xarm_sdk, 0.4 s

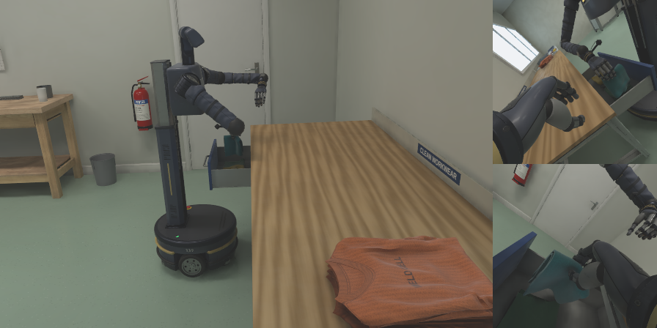R 264 172 765, -2 42 -91, -3 91 42, 6, tips 16 41 122, 21 62 125, 4 61 125, -13 57 122, -27 58 109. L 426 369 934, -5 -30 -95, 14 94 -31, 38, tips 15 -21 125, 21 -73 126, 4 -73 125, -13 -74 122, -28 -75 109. Base. Camera 479 -2319 1490, -5 94 -34, 100 4 -4
right.set_servo_cartesian([264.3, 172.2, 765.2, 155.4, -0.2, -178.2])
right.set_gripper_position(53)
right.move_thumb(16.3, 40.9, 121.6)
right.move_index(20.9, 62.4, 125.2)
right.move_middle(3.6, 61.3, 124.9)
right.move_ring(-12.5, 56.7, 121.8)
right.move_little(-27.4, 58.4, 109.1)
left.set_servo_cartesian([426.0, 369.1, 934.0, -162.1, -0.2, 171.6])
left.set_gripper_position(332)
left.move_thumb(14.6, -20.8, 124.6)
left.move_index(21.0, -73.2, 125.6)
left.move_middle(4.3, -73.5, 125.2)
left.move_ring(-12.6, -74.0, 121.7)
left.move_little(-27.8, -75.5, 109.3)
base.move(0.0, 0.0, 0.0)

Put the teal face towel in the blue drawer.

right.set_servo_cartesian([262.3, 184.9, 741.5, 154.9, -0.1, -178.1])
right.set_gripper_position(0)
right.move_thumb(17.3, 50.9, 117.5)
right.move_index(20.9, 52.8, 121.7)
right.move_middle(3.9, 56.4, 122.9)
right.move_ring(-12.5, 57.1, 121.6)
left.set_servo_cartesian([426.0, 369.4, 933.8, -162.1, -0.2, 171.6])
left.set_gripper_position(334)
left.move_thumb(14.8, -20.5, 124.6)
left.move_middle(4.3, -73.5, 125.1)
left.move_ring(-12.5, -74.0, 121.7)
left.move_little(-27.7, -75.7, 109.3)
